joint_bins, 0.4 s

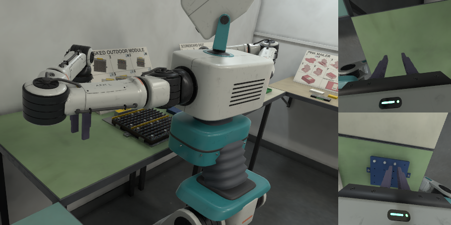R joints 120 66 -124 120 -83 79 -49, 384 -305 57, 0 1 -100, -99 -14 0, 18. L joints 83 90 -74 133 96 -96 -38, 300 360 90, 0 0 -100, 99 14 0, 50. Torso joints 287. Base. Camera -501 755 551, 66 -65 -38, -66 -74 13

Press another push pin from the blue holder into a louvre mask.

107 134 137 125 115 124 123 36 127 128 127 128 127 129 128 99 130 128 128 128
